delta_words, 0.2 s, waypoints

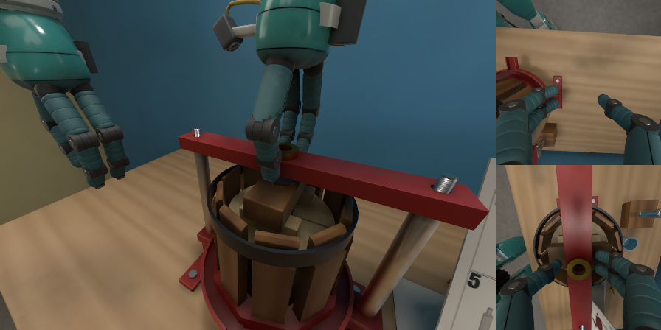R 39 84 179, 0 100 0, 50 0 87, 49, tips 0 -33 145, 12 33 147, -12 33 146. L -200 104 199, 1 100 0, -86 1 50, 57, tips 0 38 145, 12 -37 147, -12 -37 147. Base. Head 0 28. Camera 345, 0 47 88, 100 0 0

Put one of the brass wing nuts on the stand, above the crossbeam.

R right 1 up 17 away 1 open 1t500500500i500500500m500500500 L right 0 open 1t500500500i500499500m500499500 B500500500
